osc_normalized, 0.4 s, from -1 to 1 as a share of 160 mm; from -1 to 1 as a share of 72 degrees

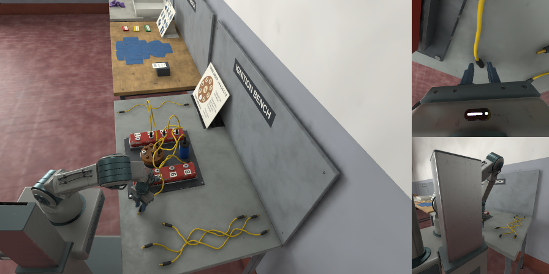R 136 -302 36, -18 15 -97, -60 -80 -1, 30. Base. Camera -518 -511 1210, 70 -8 -71, -3 -100 9

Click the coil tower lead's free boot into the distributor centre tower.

[0.004, 0.001, -0.070, 0.000, 0.000, 0.000, 0.46, 0.000, 0.000, 0.000]
